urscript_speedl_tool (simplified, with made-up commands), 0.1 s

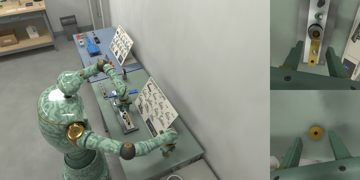R 200 1205 584, -1 100 0, 73 1 68, 52. L -97 1092 874, -2 99 12, 95 -2 32, 46. Base. Camera 1252, -1 71 70, 100 2 0

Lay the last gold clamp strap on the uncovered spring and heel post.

right: speedl(in_tool([0.000, 0.000, 0.000, 0.00, 0.00, 0.00]), a=5)
right: rq_move(135)
left: speedl(in_tool([0.227, -0.046, -0.022, 0.00, -0.03, 0.16]), a=5)
left: rq_move(149)
set_base([0.000, 0.000, 0.00])
